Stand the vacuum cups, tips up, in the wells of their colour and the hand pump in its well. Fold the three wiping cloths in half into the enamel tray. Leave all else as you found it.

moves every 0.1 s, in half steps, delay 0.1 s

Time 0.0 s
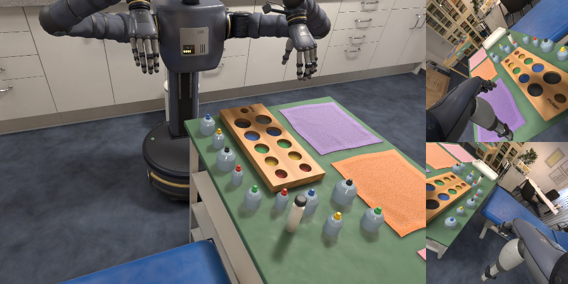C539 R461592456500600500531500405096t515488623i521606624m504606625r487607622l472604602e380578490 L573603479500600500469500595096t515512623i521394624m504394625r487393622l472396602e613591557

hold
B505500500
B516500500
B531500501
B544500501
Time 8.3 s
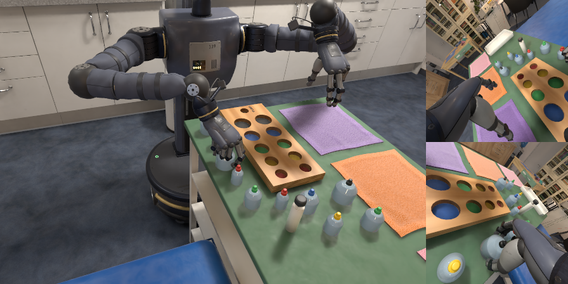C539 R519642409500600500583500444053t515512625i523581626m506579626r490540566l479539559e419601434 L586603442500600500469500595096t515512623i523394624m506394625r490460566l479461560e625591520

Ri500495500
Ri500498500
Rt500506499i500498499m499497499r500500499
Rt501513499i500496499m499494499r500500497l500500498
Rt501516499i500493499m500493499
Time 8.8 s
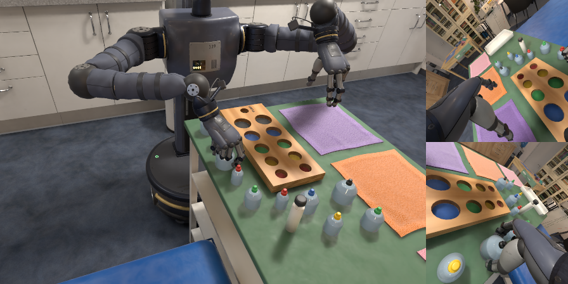C539 R519642409500600500583500444053t515511624i524577626m507579625r490540566l479539559e419601434 L586603442500600500469500595096t515512623i523394624m506394625r490460566l479461560e625591520

Rr500500497l501500497
R500500500t501515498i499491499m500492498r500500497
Rr500500497l501501498
Rr500500497l500500498
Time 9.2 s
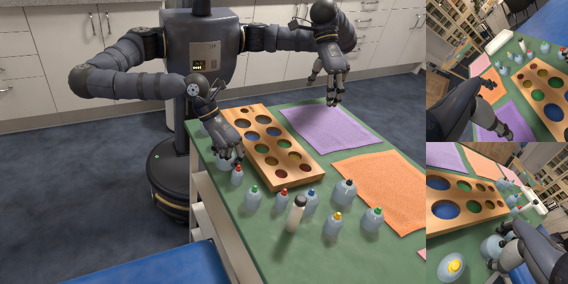C539 R519642409500600500583500444049t515513624i524577625m506578625r490540562l479539556e419601434 L586603442500600500469500595096t515512623i523394624m506394625r490460566l479461560e625591520

Rr500500497l500500498
R500490500
R500478500r500501497l500501498
R501462502
R501452502
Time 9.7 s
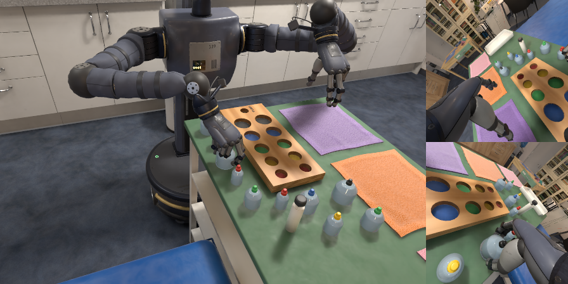C539 R519640409500600500583500444049t515513624i524577625m506577625r490540558l479540553e419600434 L586603442500600500469500595096t515512623i523394624m506394625r490460566l479461560e625591520

R501442502r500501499l500501499e506468501
R501436504e508466501
R506444523e508472501
R516460546500496500500r499501499l500501499e513476500
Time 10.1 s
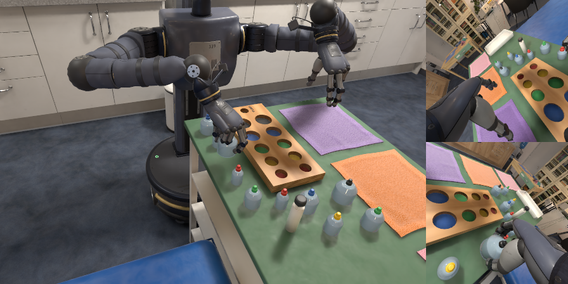C539 R519628410500600500583500444049t515513624i524577625m506577625r490541557l478541552e420594434 L586603442500600500469500595096t515512623i523394624m506394625r490460566l479461560e625591520

R523478561500494500500e514482499
R524492570500494500500e519486498
R524500573502494499500e519488498
R525500574503494500500
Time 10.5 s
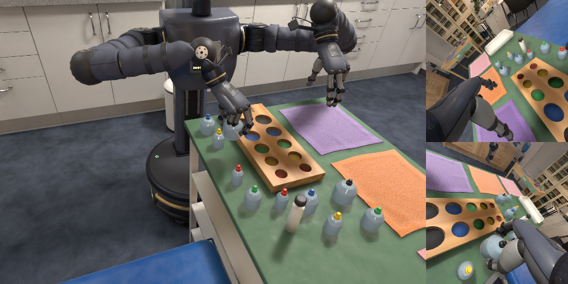C539 R524622422500600499585500447049t515513624i524577625m506577625r490542556l478542551e424589434 L586603442500600500469500595096t515512623i523394624m506394625r490460566l479461560e625591520

R525500574500494500500
R526500571500494500500
R524500573
R524500573500494500500
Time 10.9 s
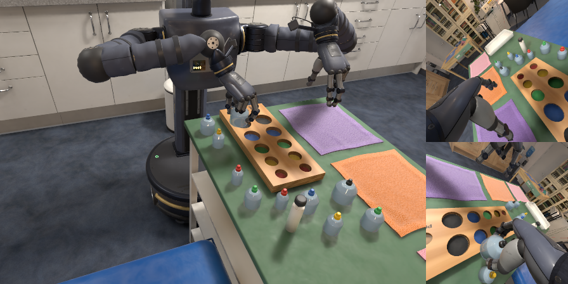C539 R529622438500600500587500451049t515513624i524577625m506577625r490542556l478542551e430587433 L586603442500600500469500595096t515512623i523394624m506394625r490460566l479461560e625591520

R521508562500494500500
R517518550500496500500
R511532530
R504540512
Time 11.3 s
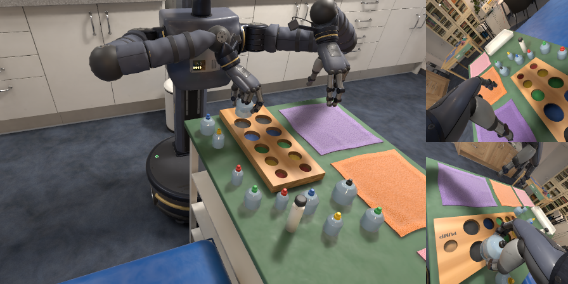C539 R534624452500600500589500454049t515513624i524577625m506577625r490542556l478542551e438586433 L586603442500600500469500595096t515512623i523394624m506394625r490460566l479461560e625591520

R500536503e498514497
R498526501
R500512500
R500504500
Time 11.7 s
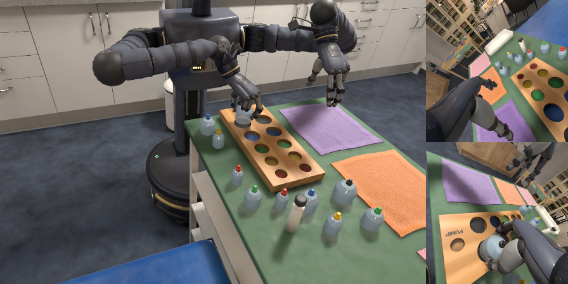C539 R535632454500600500589500454049t515513624i524577625m506577625r490542556l478542551e439589432 L586603442500600500469500595096t515512623i523394624m506394625r490460566l479461560e625591520

hold
hold
R500504497
R500510497
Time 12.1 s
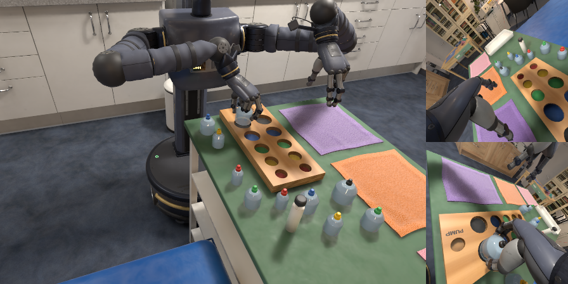C539 R535633454500600500589500454049t515513624i524577625m506577625r490542556l478542551e439589432 L586603442500600500469500595096t515512623i523394624m506394625r490460566l479461560e625591520

R499514498
R500514500
R500514500
R500514500
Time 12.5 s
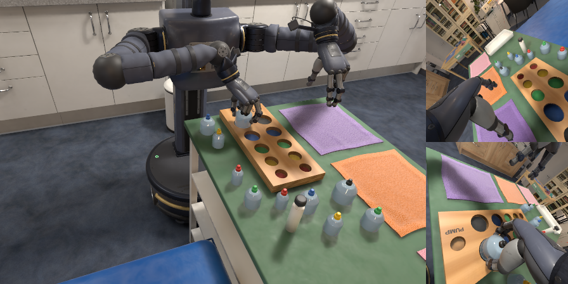C539 R535636453500600500589500454049t515513624i524577625m506577625r490542556l478542551e438591432 L586603442500600500469500595096t515512623i523394624m506394625r490460566l479461560e625591520

R500514500
R500512500
hold
hold
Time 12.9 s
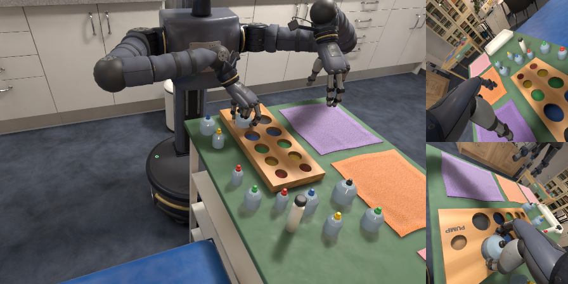C539 R535638453500600500589500454049t515513624i524577625m506577625r490542556l478542551e439593431 L586603442500600500469500595096t515512623i523394624m506394625r490460566l479461560e625591520

R498502501t500511499i499493499m500495499r500501500
Rt500504500i500498500m500498500
Rt500499500i500501500m500501500r500499500
Rt500498500i500502500m500502500r500499500
Rt500497500i500503500m500503500
Rt500496500i500504500m500504500
Rt500493500i500509500m500509500r500499502l500498503
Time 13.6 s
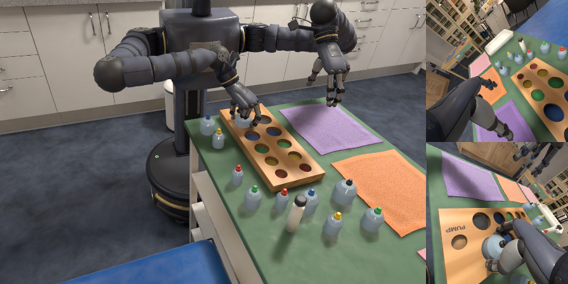C539 R535639453500600500589500454055t515510624i524580626m506580625r490542556l478542551e439593431 L586603442500600500469500595096t515512623i523394624m506394625r490460566l479461560e625591520

Rt500496500r500499506l501497505
Rl500499503
Rl501498503
Rr500500502l501499503
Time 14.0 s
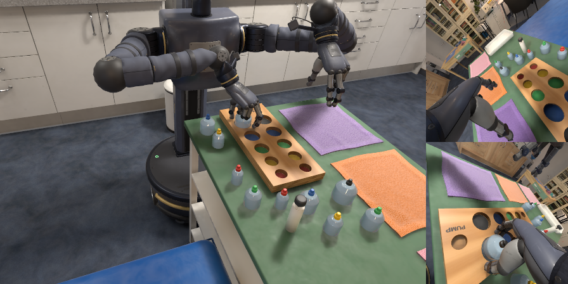C539 R535639453500600500589500454068t515505624i524588626m506588625r490541561l478540555e439593431 L586603442500600500469500595096t515512623i523394624m506394625r490460566l479461560e625591520

Rr500500502
Rr500500502
Rr500500502l500500502
Rr500500502
R500498500r500500502
R500490500
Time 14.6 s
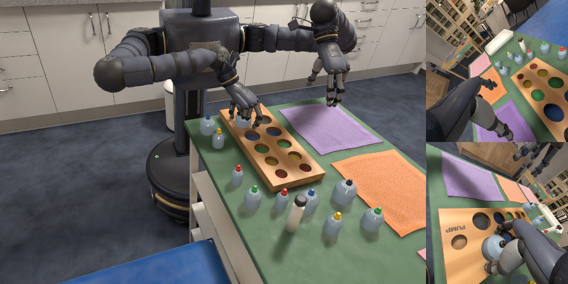C539 R535639453500600500589500454068t515505624i524588625m506588625r490540565l478539559e438593431 L586603442500600500469500595096t515512623i523394624m506394625r490460566l479461560e625591520

R500478500
R500466500
R500454500
R497444500
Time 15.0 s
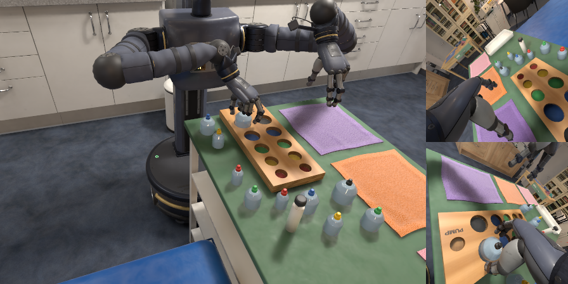C539 R535633453500600500589500454068t515505624i524588625m506588625r490540566l478539559e438591432 L586603442500600500469500595096t515512623i523394624m506394625r490460566l479461560e625591520

R492444499e489468506
R466464496e465478507
R443488492t500501500m500499500e437496507
R429504490
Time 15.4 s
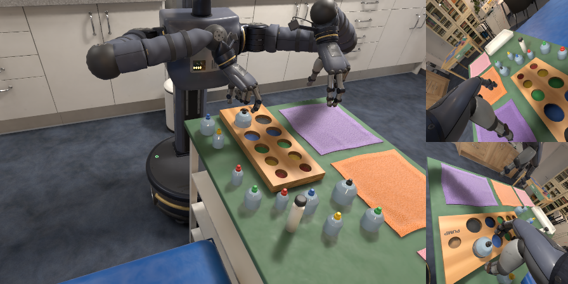C539 R530623453500600500589500454068t515505624i524588625m506588625r490540566l478539559e435585433 L586603442500600500469500595096t515512623i523394624m506394625r490460566l479461560e625591520

R426508490t500502500
R427510491t500501500i500499500
R430512492
R440518491
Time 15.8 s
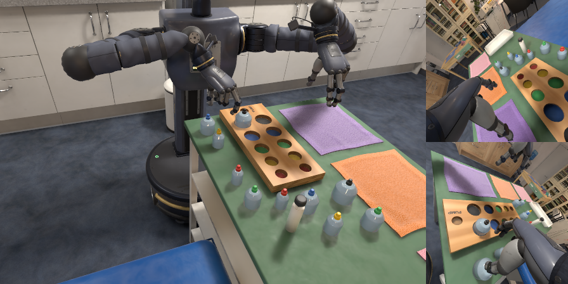C539 R514625451500600500589499454067t515506624i524588625m506588625r490540566l478539559e417588436 L586603442500600500469500595096t515512623i523394624m506394625r490460566l479461560e625591520

R453526491
R473536495
R492546499
R500548500
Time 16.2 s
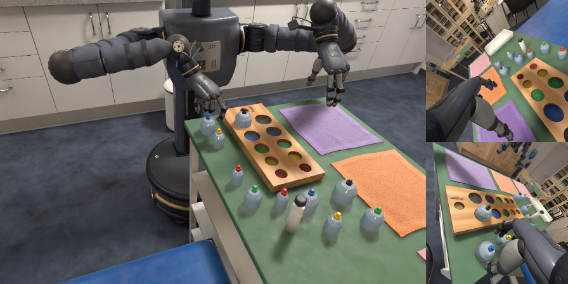C539 R505632449500600500589500454066t515506624i524587625m506588625r490540566l478539559e405593440 L586603442500600500469500595096t515512623i523394624m506394625r490460566l479461560e625591520

R500544500
R498536501e496512501
R500526500
R500512500
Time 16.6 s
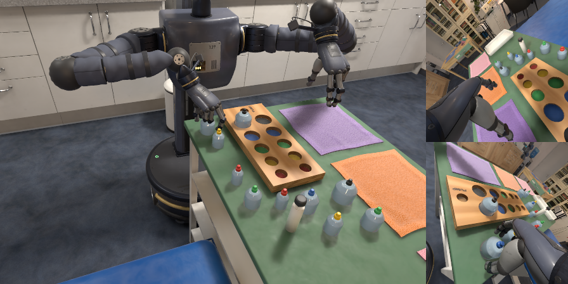C539 R505641449500600500589500454066t515506624i524587625m506588625r490540566l478539559e405598440 L586603442500600500469500595096t515512623i523394624m506394625r490460566l479461560e625592520

hold
hold
Rt500504500i500496500m500496500
Rt500505500i500495500m500495500
Rt500505500i500495500m500495500
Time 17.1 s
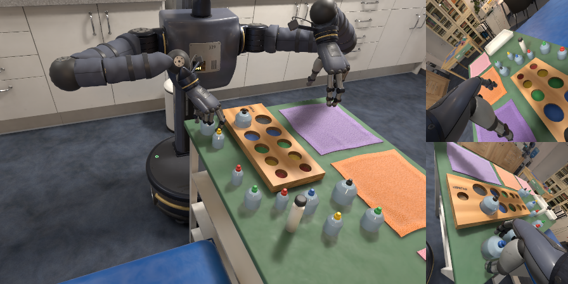C539 R505642449500600500589500454062t515508624i524585625m506586625r490540566l478539559e405599440 L586603442500600500469500595096t515512623i523394624m506394625r490460566l479461560e625592520

Rt500505500i500495500m500495500
Rt500504500i500495500m500495500
Rt500504500i500495500m500495500
Rt500504500i500495500m500495500
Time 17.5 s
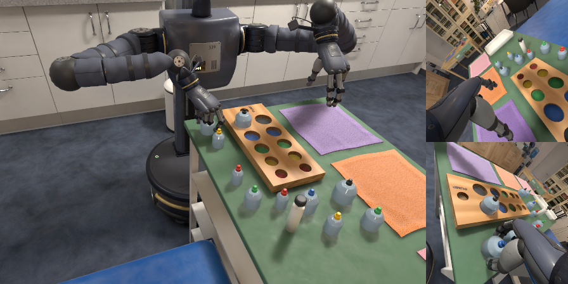C539 R505642449500600500589500454050t515514624i524579626m506579625r490540566l478539559e405599440 L586603442500600500469500595096t515512623i523394624m506394625r490460566l479461560e625592520

Rt500504500i500495500m500495500
Rt500499500i500499500m500495500
Rt500502500i499499500m500499500
Rt500509499i499496499m500498499r500500498l501501499
Rt501516498i499493499m500496499r500500497l501500497
Rm500494499l501500497
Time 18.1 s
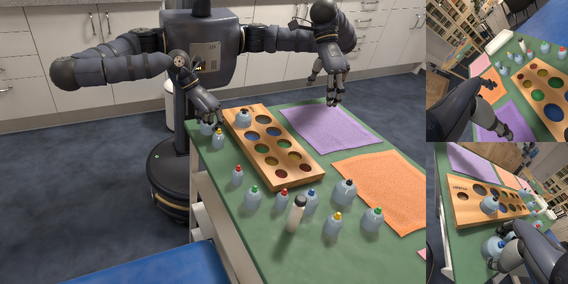C539 R505642449500600500589500454045t515515624i524575626m506575625r490540566l479539559e405599440 L586603442500600500469500595096t515512623i523394624m506394625r490460566l479461560e625592520

Rt501515498i499491499m500493498r500500497l501500497
Rm500492498r500500497
Rl500500498
Rm500493498r500500497l500500498
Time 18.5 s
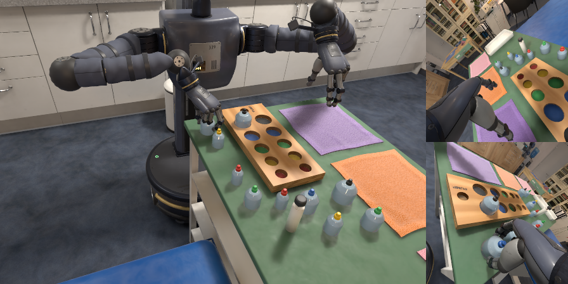C539 R505642449500600500589500454043t515516624i524575626m506574625r490540561l479539555e405599440 L586603442500600500469500595096t515512623i523394624m506394625r490460566l479461560e625592520

hold
R500490500t501516497r500501497l500501498
R500476500
R501460502
R501448502r500501498l500501499
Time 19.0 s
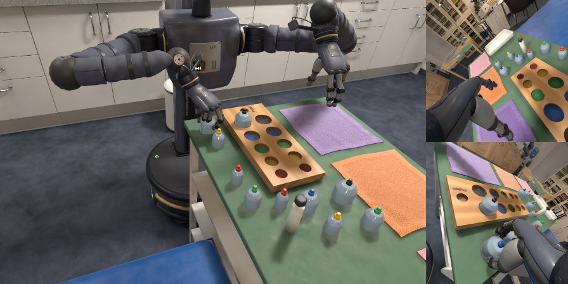C539 R505640449500600500589500454043t515517624i524575626m506574625r490541558l479540552e405598440 L586603442500600500469500595096t515512623i523394624m506394625r490460566l479461560e625592520

R502438499
R507436492
R523450477r499502499l500501499
R542470462500498500500
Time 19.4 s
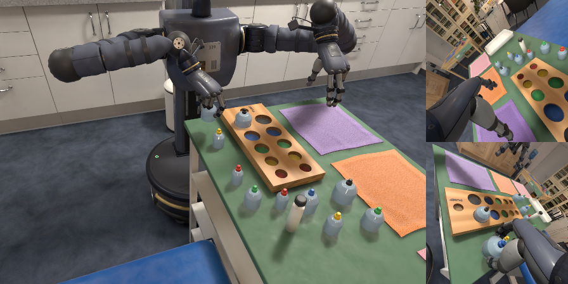C539 R505627449500600500589500454043t515517624i524575626m506574625r490542556l478541551e406591440 L586603442500600500469500595096t515512623i523394624m506394625r490460566l479461560e625592520

R555486454e548492480
R563496453e555494480
R568500464e564494481
R574502478500500500500e570494483
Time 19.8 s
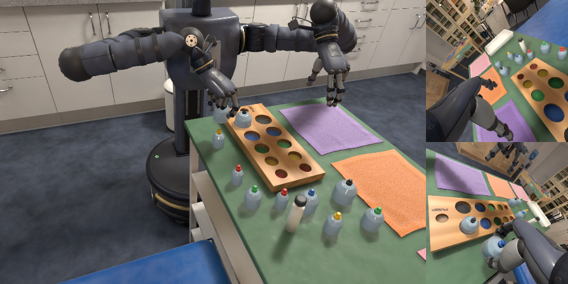C539 R517622439500600500589500455043t515517624i524575626m506574625r490543556l478542551e417589436 L586603442500600500469500595096t515512623i523394624m506394625r490460566l479461560e625591520

R577500491e573492486
R576502499499498498500
R567508504
R555518505
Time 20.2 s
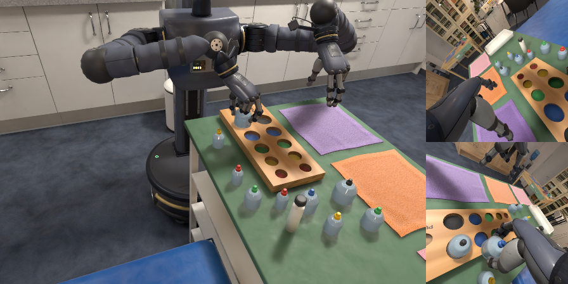C539 R533623436500600500590500456043t515517624i524575626m506574625r490543556l478542551e433588433 L586603442500600500469500595096t515512623i523394624m506394625r490460566l479461560e625591520

R532530502
R511540501
R498536501
R497526500
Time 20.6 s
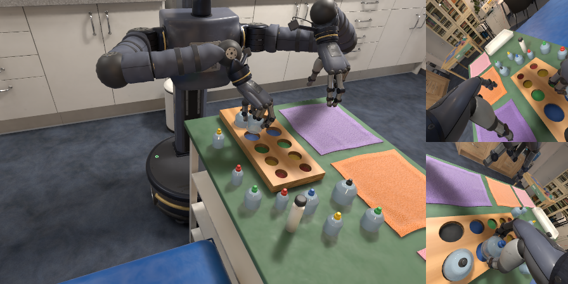C539 R541629437500600500590500456043t515517624i524575626m506574625r490543556l478542551e441591432 L586603442500600500469500595096t515512623i523394624m506394625r490460566l479461560e625591520

R500512500
R500504500
hold
hold
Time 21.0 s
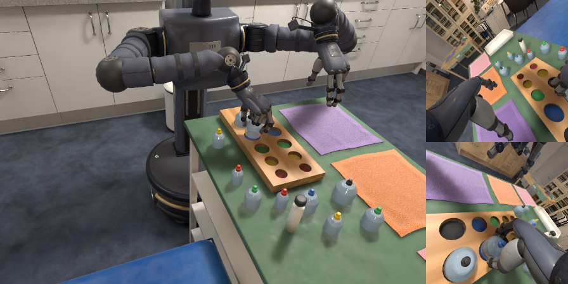C539 R541633437500600500590500456043t515517624i524575626m506574625r490543556l478542551e440593431 L586603442500600500469500595096t515512623i523394624m506394625r490460566l479461560e625591520

R498506501
R498512501
R498516501
R500518500
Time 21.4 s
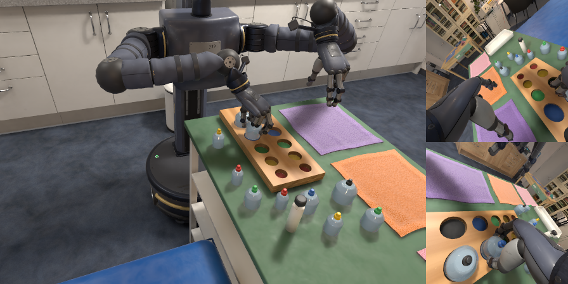C539 R541635437500600500590500456043t515517624i524575626m506574625r490543556l478542551e440594431 L586603442500600500469500595096t515512623i523394624m506394625r490460566l479461560e625591520

R500518500e500502500
R500516500
hold
R498504501
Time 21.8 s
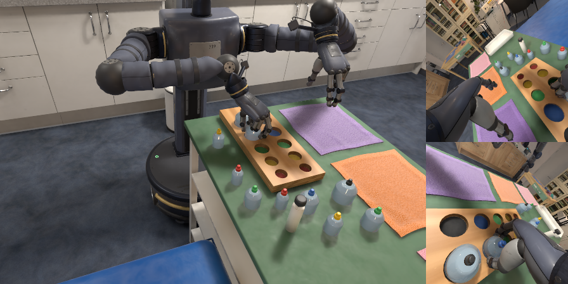C539 R541638437500600500590500456043t515517624i524575626m506574625r490543556l478542551e440595431 L586603442500600500469500595096t515512623i523394624m506394625r490460566l479461560e625591520

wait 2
Rt501511499i500494499m500495499
Rt500504500i500498500m500498500
Rt500499500i500501500m500501500
Rt500498500i500502500m500502500
Rt500497500i500503500m500503500
Rt500496500i500504500m500504500
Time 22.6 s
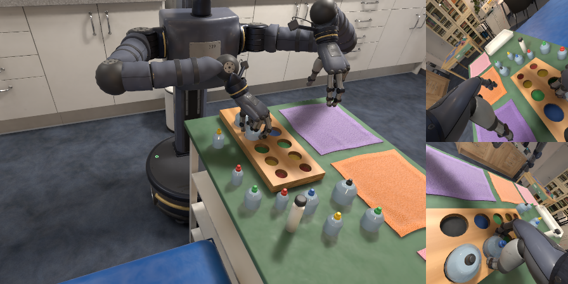C539 R541638437500600500590500456047t515515624i524576626m506576625r490543556l478542551e440595431 L586603442500600500469500595096t515512623i523394624m506394625r490460566l479461560e625591520

Rt500493500i500509500m500508500r500498504l501498504
Rt500495500i500507500r500499503l500499503
Rr500498507l501498506
Rr500499504l500499503
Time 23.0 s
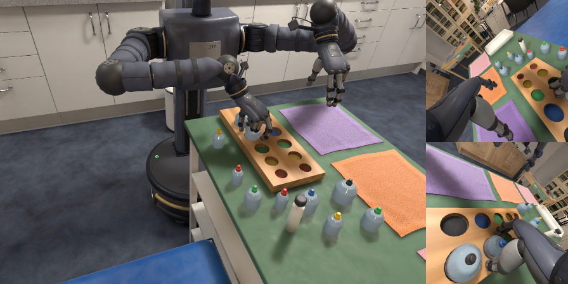C539 R541639437500600500590500456060t515509624i524584626m506584625r490542558l478540553e440595431 L586603442500600500469500595096t515512623i523394624m506394625r490460566l479461560e625591520

Rr500500504l500500503
Rr500500502l500500502
Rr500500502
Rr500500502
Rr500500502l501500501
R500498500r500499501l501500501
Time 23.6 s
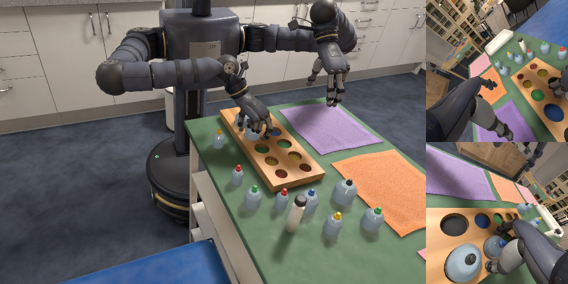C539 R541639437500600500590500456062t515508624i524585626m506585625r490541565l478539558e440595431 L586603442500600500469500595096t515512623i523394624m506394625r490460566l479461560e625591520

R500488500r500499501
R500476500
R500460500
R500448500
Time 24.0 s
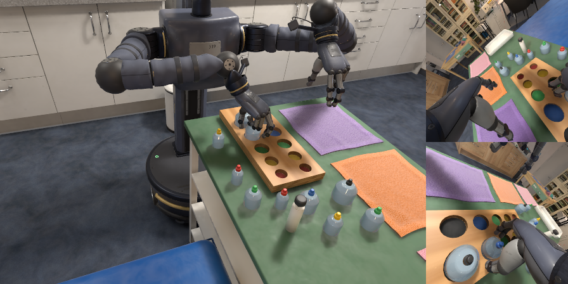C539 R541635437500600500590500456062t515508624i524585626m506585625r490540566l479539559e440594431 L586603442500600500469500595096t515512623i523394624m506394625r490460566l479461560e625591520

R499442493
R498446481500502500500t500501500i500501500
R495466455500506500500i500500499
R494490431500508500500
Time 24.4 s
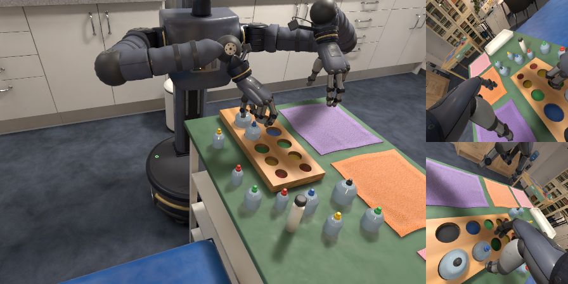C539 R541623434500600500589500455062t515508624i524586626m506585625r490540566l479539559e440588432 L586603442500600500469500595096t515512623i523394624m506394625r490460566l479461560e625591520

R494504421500508500500e494504499
R495506420500508500500e497504500
R494506421500510500500e502506499
R494506421500510500500
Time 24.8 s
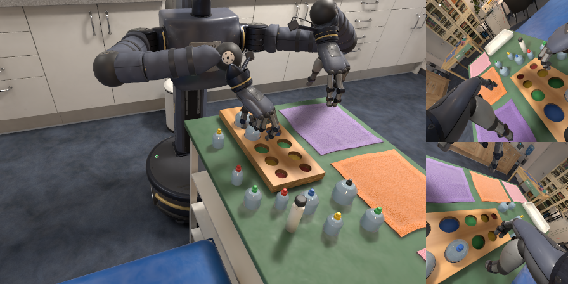C539 R539623416500600500586500449062t515509624i524585625m506585625r490540566l479539559e439589432 L586603442500600500469500595096t515512623i523394624m506394625r490460566l479461560e625591520

R494506421500508500500
R494506421498508501500t500501500i500498501m500499500
R494506421497510500500i500499501
R494504421499510498500
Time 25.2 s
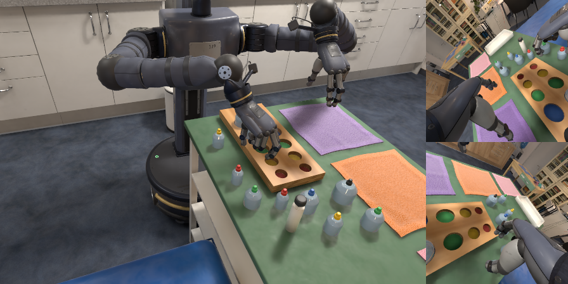C539 R538625399499600500583501444061t515509624i524584625m506585625r490540566l479539559e441591432 L586603442500600500469500595096t515512623i523394624m506394625r490460566l479461560e625591520

R494504421500508500500
R494506421500508500500e531502501
R496510427497510500500e530500502
R496514437497508500500
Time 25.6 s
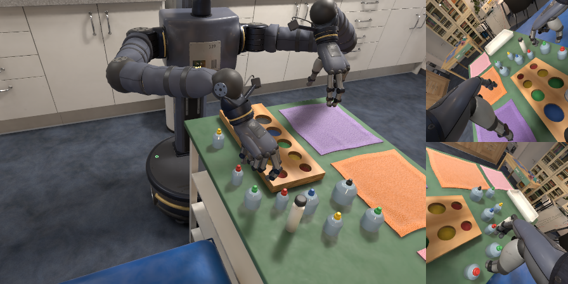C539 R536626381500600501579501438060t515509624i524584626m506584625r490540566l479539559e447593431 L586603442500600500469500595096t515512623i523394624m506394625r490460566l479461560e625591520

R496530460
R498546484499502498500
R499552496
R500548500
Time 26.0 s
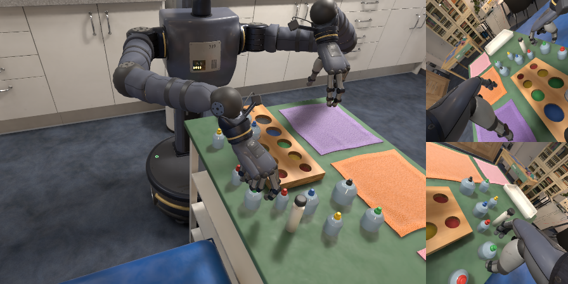C539 R536634373500600500577500436060t515509624i524584626m506584625r490540566l479539559e451596431 L586603442500600500469500595096t515512623i523394624m506394625r490460566l479461560e625591520

R501540502
R500528500
R500514500
hold
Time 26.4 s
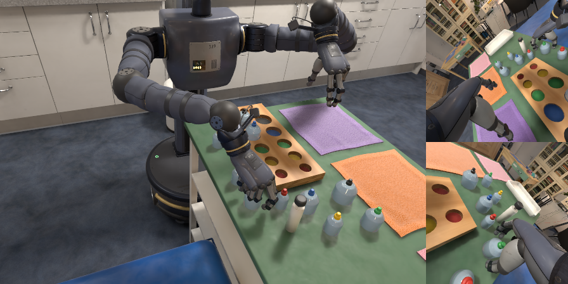C539 R536642373500600500577500436060t515509624i524584626m506584625r490540566l479539559e450601431 L586603442500600500469500595096t515512623i523394624m506394625r490460566l479461560e625591520

hold
R498500501t500504500i500497500m500496500
Rt500505500i500496500m500495500
Rt500505500m500495500
Rt500504500i500495500m500495500
